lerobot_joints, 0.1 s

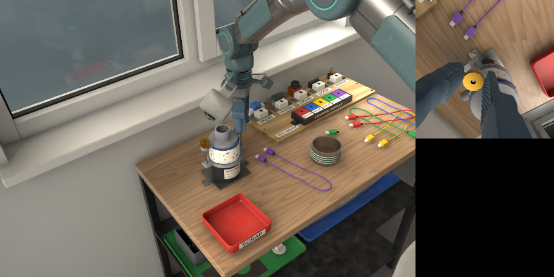R joints 7 58 71 3 53 -48, 701 -72 151, -4 4 -100, -63 77 6, 30. Torso joints 258. Camera 25 460 783, 67 -42 -61, -58 -81 -8
{"j1.pos": 6.9, "j2.pos": 57.9, "j3.pos": 71.1, "j4.pos": 2.8, "j5.pos": 53.3, "j6.pos": -47.7, "grip.pos": 33, "t1.pos": 257.6}

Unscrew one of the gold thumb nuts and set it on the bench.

{"j1.pos": 6.8, "j2.pos": 57.8, "j3.pos": 71.3, "j4.pos": 3.5, "j5.pos": 51.6, "j6.pos": -17.6, "grip.pos": 33, "t1.pos": 257.5}
